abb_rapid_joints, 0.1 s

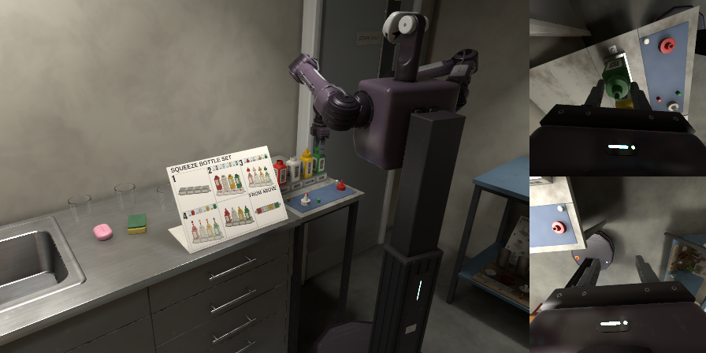R joints 130 53 -132 124 -71 14 -40, 402 -240 207, 0 0 -100, 26 -97 0, 64. L joints 112 1 -129 77 -56 29 -111, 540 12 155, 0 0 -100, -99 14 0, 47. Torso joints 872. Base. Camera -947 912 751, 85 -36 -39, -38 -92 1
T_ROB_R: MoveAbsJ [129.9,53.1,-131.5,123.9,-70.8,14.4,-40.4], vmax, fine, tool0;
T_ROB_R: g_MoveTo 64.1;
T_ROB_L: MoveAbsJ [111.5,1.1,-129.4,77.2,-55.8,28.8,-110.5], vmax, fine, tool0;
T_ROB_L: g_MoveTo 46.8;
Set_torso [872.1];
Set_base [0.0,0.0,0.0];

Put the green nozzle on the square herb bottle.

T_ROB_R: MoveAbsJ [129.9,53.1,-131.5,123.9,-70.8,14.3,-40.4], vmax, fine, tool0;
T_ROB_L: MoveAbsJ [111.5,1.1,-129.2,77.0,-56.1,28.8,-109.7], vmax, fine, tool0;
T_ROB_L: g_MoveTo 52.8;
